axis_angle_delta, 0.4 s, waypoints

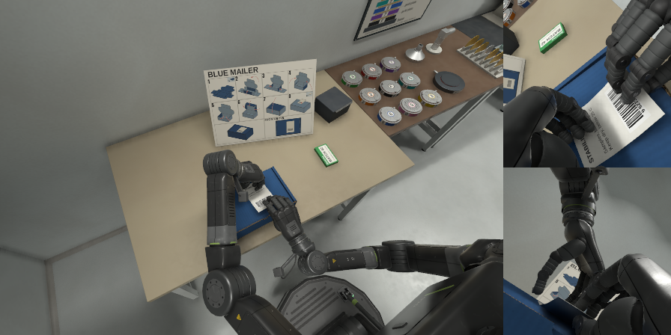R 504 66 99, 91 -2 -42, 42 0 91, 3, tips 16 39 124, 20 57 125, 4 57 125, -12 54 121, -27 55 109. L 582 86 97, 1 12 -99, 7 99 12, 39, tips 15 -19 124, 21 -73 125, 4 -73 125, -12 -75 122, -28 -76 109. Base. Camera 265 290 885, 42 -28 -86, -54 -84 1

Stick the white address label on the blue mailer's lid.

right position: 0.1 0.1 0.0; gripper: 2.0; thumb: -0.1 -1.2 0.0; index: 0.0 0.5 0.0; middle: 0.0 0.5 0.0; ring: 0.0 0.8 0.1; little: 0.0 1.0 0.0
left position: 0.0 0.2 -0.6; rotation: 0.93 0.27 0.25 0.7; gripper: 4.4; thumb: 0.0 0.0 0.0; index: 0.0 -0.4 0.1; middle: 0.0 -0.5 0.1; little: 0.1 0.0 0.0
base: 0.0 0.0 0.0
